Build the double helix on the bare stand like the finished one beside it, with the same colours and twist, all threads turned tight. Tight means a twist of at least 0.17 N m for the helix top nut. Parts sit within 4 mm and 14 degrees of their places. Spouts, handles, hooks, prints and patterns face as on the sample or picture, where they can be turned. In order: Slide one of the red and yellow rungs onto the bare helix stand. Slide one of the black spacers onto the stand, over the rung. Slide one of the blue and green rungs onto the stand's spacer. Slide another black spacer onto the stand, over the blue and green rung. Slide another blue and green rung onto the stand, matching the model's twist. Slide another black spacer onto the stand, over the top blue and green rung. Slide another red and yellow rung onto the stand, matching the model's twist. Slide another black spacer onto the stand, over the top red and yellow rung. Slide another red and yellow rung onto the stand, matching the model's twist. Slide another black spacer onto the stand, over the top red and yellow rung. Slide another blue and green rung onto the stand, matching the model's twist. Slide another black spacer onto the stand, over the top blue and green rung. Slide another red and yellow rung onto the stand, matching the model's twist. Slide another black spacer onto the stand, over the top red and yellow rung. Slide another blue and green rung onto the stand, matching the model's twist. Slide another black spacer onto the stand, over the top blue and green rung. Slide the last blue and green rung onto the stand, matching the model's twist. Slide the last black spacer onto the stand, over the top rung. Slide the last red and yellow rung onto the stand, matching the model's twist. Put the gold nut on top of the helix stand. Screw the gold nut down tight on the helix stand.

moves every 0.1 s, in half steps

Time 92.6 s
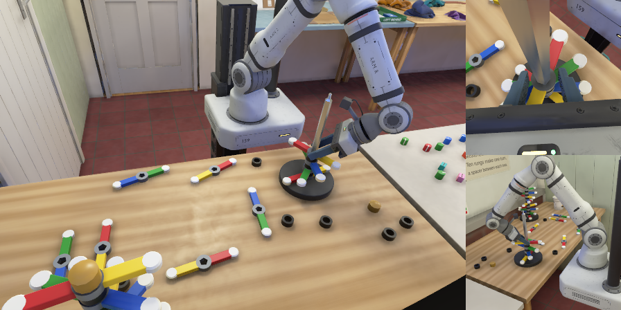C539 R565628416435571527538500592043e560524453

R517480493500498500504
R536464482
R557456465500492498500
R569462449500486498500
R575474436500478498500
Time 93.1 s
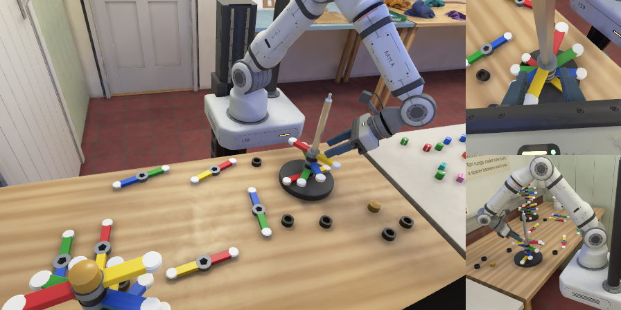C539 R575620410434572523533500594047e563526453

R576490429498474498500
R573510426498474498500
R569526424500474500500
R563542425500474500500
R560552428500476500500
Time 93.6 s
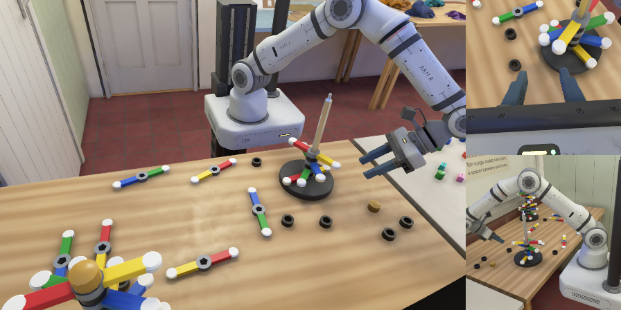C539 R593622393431572509513500599047e576539445

R558558430500476500500
R556562431498474502500
R554564431498474502500
R552562431498476500500
R545554440500478500500
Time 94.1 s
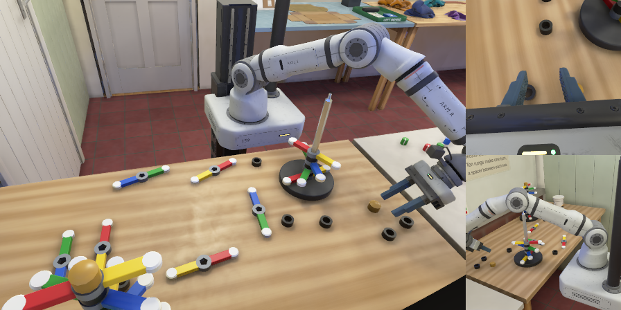C539 R609638373430571492490501599047e588560436

R535542452500482500500
R518524473
R505510491498496500500
hold
R500498502
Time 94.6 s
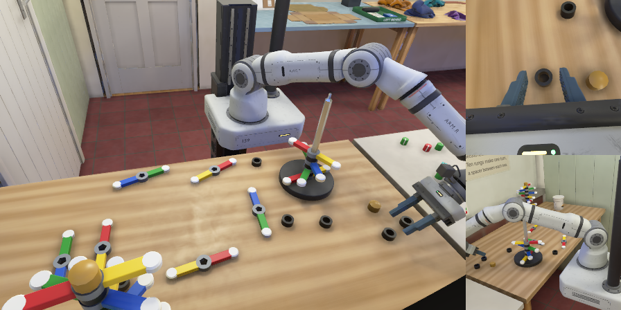C539 R614644367431571486481501598047e592569434

hold
hold
R491524497
R485546494
R483552495
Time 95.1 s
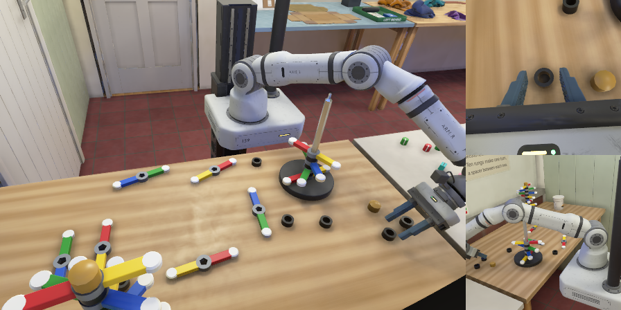C539 R613649366431571486481501598047e592571433

R487540496500500500482
R490524500
hold
R500502500
R500500502
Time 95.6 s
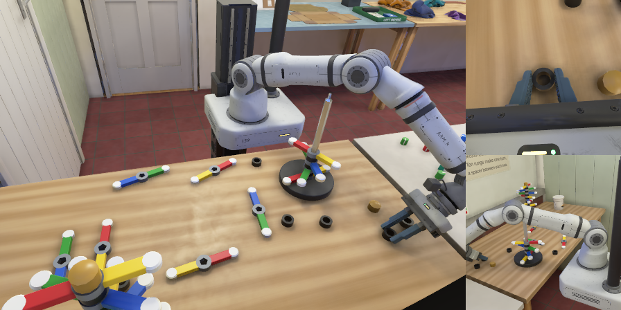C539 R611654366431571486481501598031e591573432

hold
hold
R500500500500500500496
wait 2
R498472502500500498505
R495442509
R488414524
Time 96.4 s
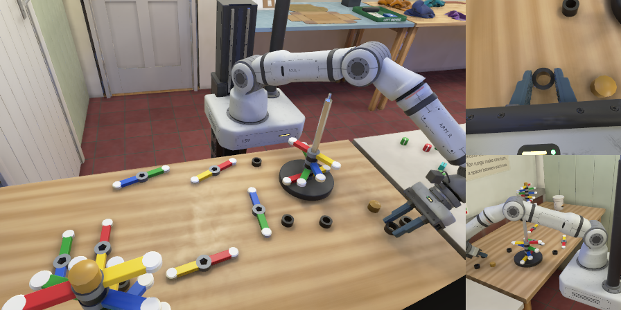C539 R610647367431571486481501598031e590568433

R480404540
R473400549
R468402556
R467404560
R467406562
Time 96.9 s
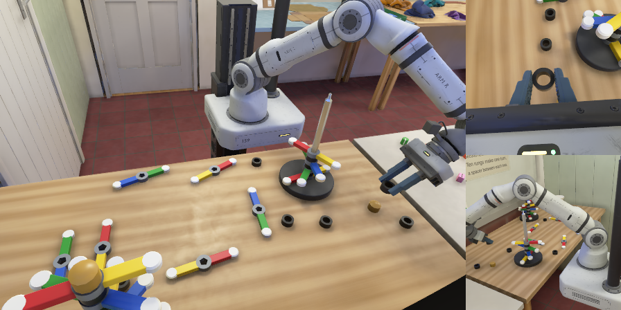C539 R602622380432572486481502598031e581544444

R465408562
R463410562
R461410563502502502500
R459410563502504502500
R457412563500506502500
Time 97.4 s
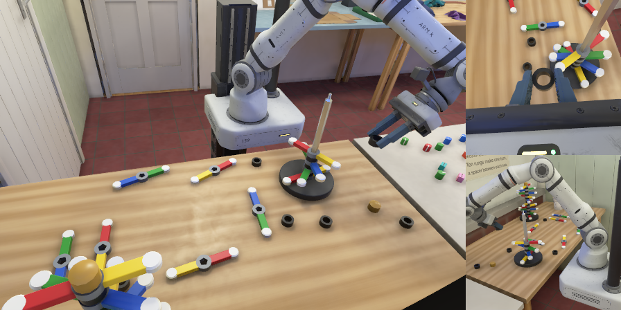C539 R592599397431571487482501598031e568526459

R455414564500510502500
R451414562500512502500
R442418560500514502500
R430428555500516502500
R421444551500516502500
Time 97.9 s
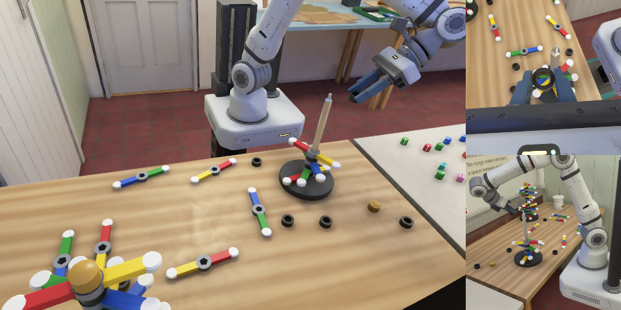C539 R577579412430571495494501600031e552514472

R423470536500510500500
R434492520
R461502508502502500500
R486502502
R500500500500500500500
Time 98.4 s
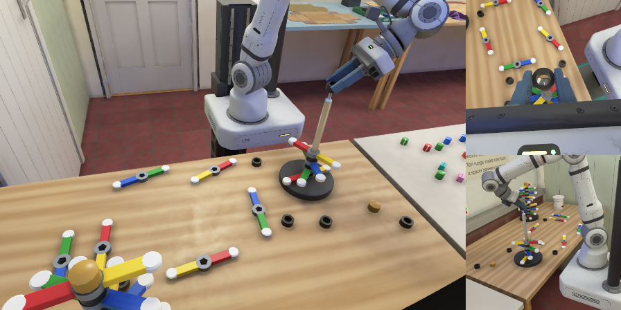C539 R565577417430571498497500600031e542510479

hold
R500500500
R497506496
R497512496
R498520498
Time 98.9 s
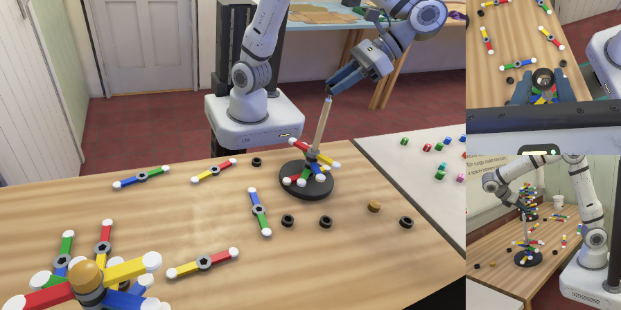C539 R565578416430571497497501600031e542510479

R498526500
R500530500
R500532500
R500544500
R500560500
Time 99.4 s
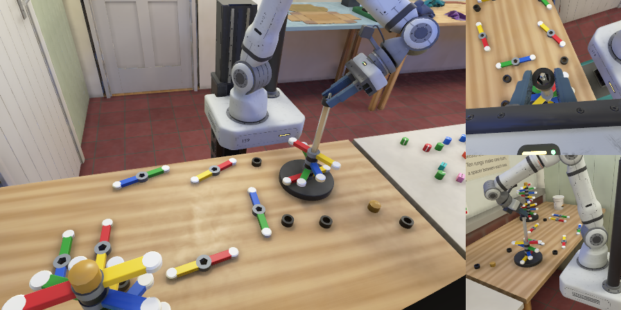C539 R565586416430571497497501600031e544511477

R500576500
R500584500
R500586500
R500588500
R500588500
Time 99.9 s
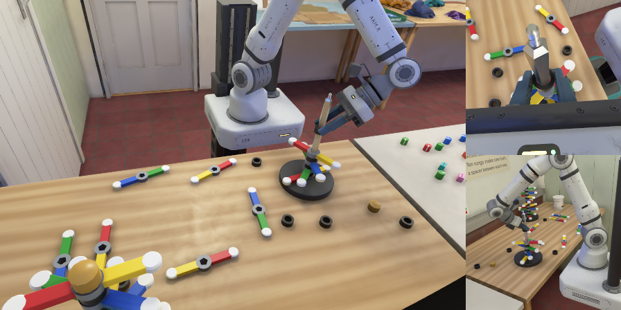C539 R565608416429571497497501600031e552514470

R500586500
R500572500
R500554500
R500530500
R500514500500500498510
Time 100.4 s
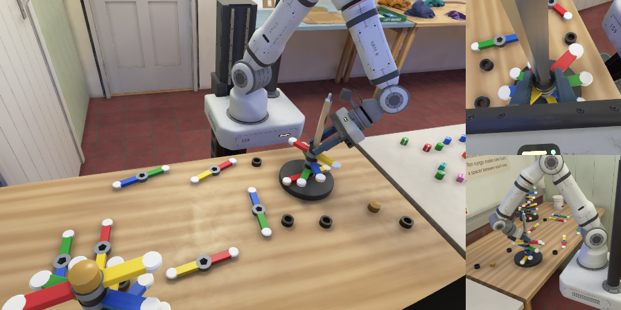C539 R565625416430571497497501600031e558519463

R500504500500500498508
hold
hold
hold
hold
R520480501500500500508
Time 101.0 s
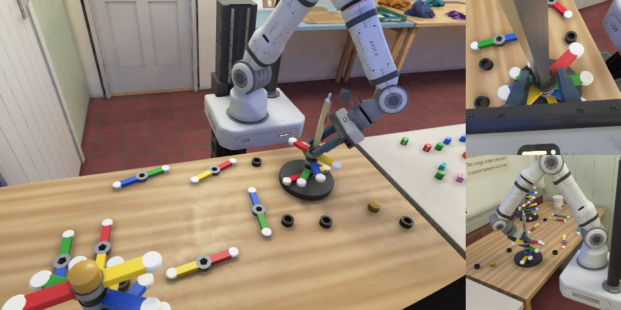C539 R565625416430571497497501600039e558519463

R542460496500502500500
R561454474499506494500
R561460448500510490500
R528478419500506490500
R487494401
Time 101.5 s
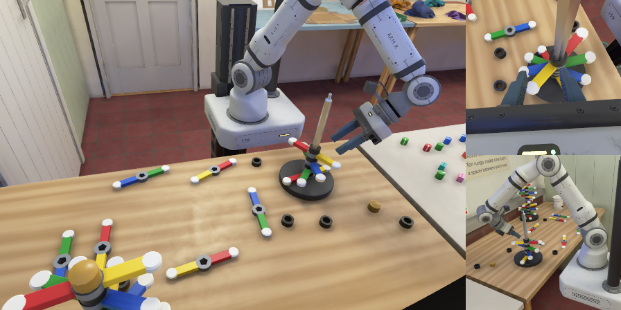C539 R577616406434575501502501600047e561521460

R454506400500494498500
R437514405500488500500
R425518410498486502500
R420522415499488504500
R415526422499488504500
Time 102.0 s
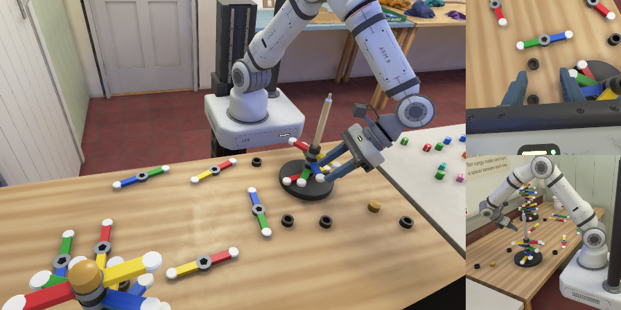C539 R561619382434575496494501600047e556525448

R412528429499490504500
R409528435498490502500
R407532437498492502500
R404534442498494502500
R405536446499494504500
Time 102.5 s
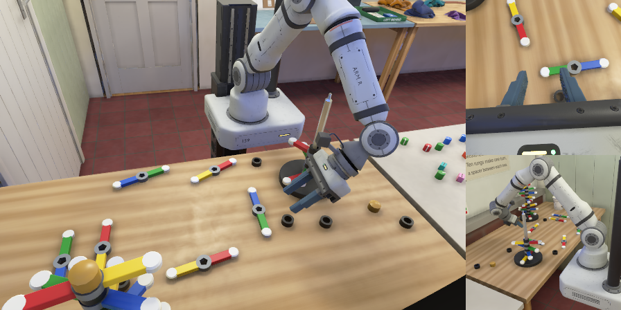C539 R540626366432573491488501599047e549529438

R403538448498494502500
R403538450500494502500
R402538453500496502500
R402538455498496502500
R402540455498496502500
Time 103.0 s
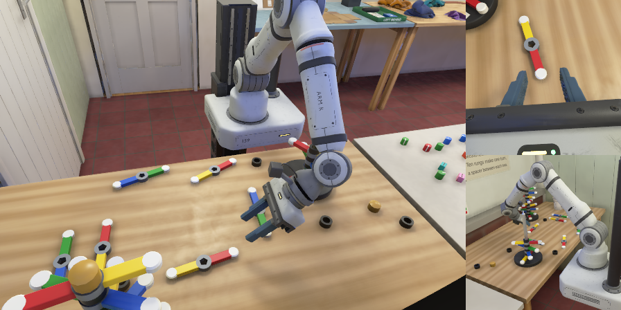C539 R513636351431572488484501599047e538536428

R404538456
R417534462500498502500
R437526471
R463514485
R487504496498498500500
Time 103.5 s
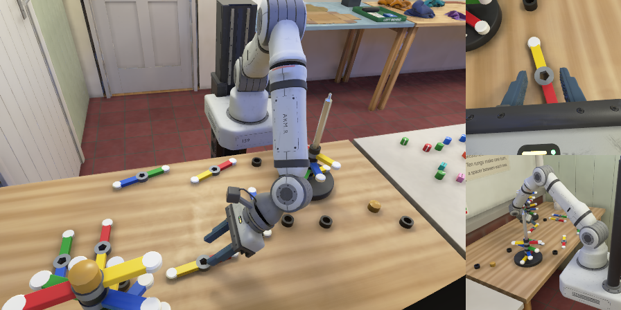C539 R495644343431571487482500598047e529543420

hold
hold
hold
hold
R492524499
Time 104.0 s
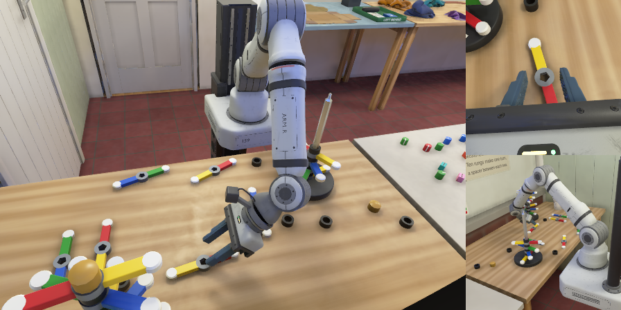C539 R494644342431571486481501598047e529542420

R483546497
R481554495500498500500
R487540496500498500485
R492522501
R496510501
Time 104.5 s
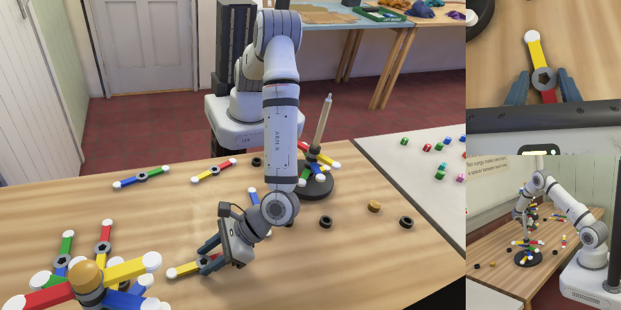C539 R491654341431571486481501598037e528548416

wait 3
R500500500500500500497
R500500500500500500497
R500500500500500500497
R500500500500500500497
R500496500500500500495
R503474506500502500500
R510446513500504500500
R527422532500510500500
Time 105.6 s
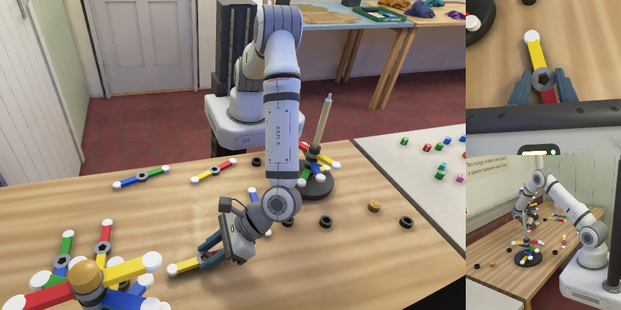C539 R491649343431571486482501598035e528545418

R544412548500516500500
R556412558500518500500
R558414564502520500500
R559418566502520500500
R561418565500520500500
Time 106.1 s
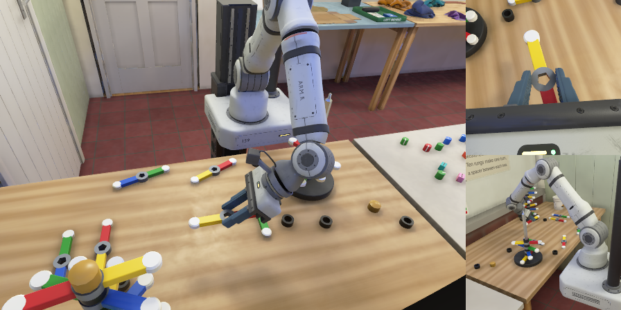C539 R505627357430571497497501600035e534531432

R563420565500518500500
R565420565502516500500
R567420565502516498500
R569422564502516498500
R569422564500514500500
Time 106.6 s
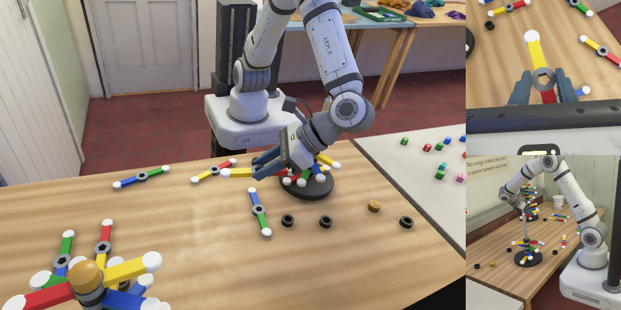C539 R521607374431572507511501599035e538521448

R568424562500514500500
R570424562500512498500
R572424562502512498500
R573426564502512500500
R575428563502512500500
